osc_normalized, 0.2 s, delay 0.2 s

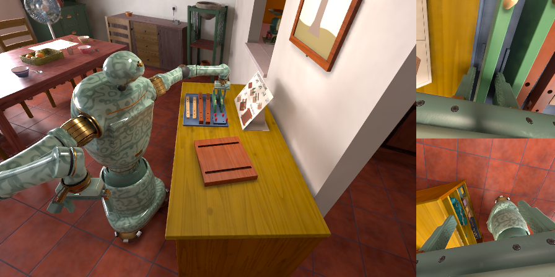R 387 -425 231, 0 0 -100, -86 -51 0, 110. L 319 743 72, 0 0 -100, -88 -48 0, 35. Base. Camera 855 -600 851, -32 70 -64, 88 46 6

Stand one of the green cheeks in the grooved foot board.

[0.000, 0.000, 0.000, 0.000, 0.000, 0.000, -1.00, 0.002, 0.003, 0.003, 0.000, 0.000, 0.000, 0.36, 0.000, 0.000, 0.000]
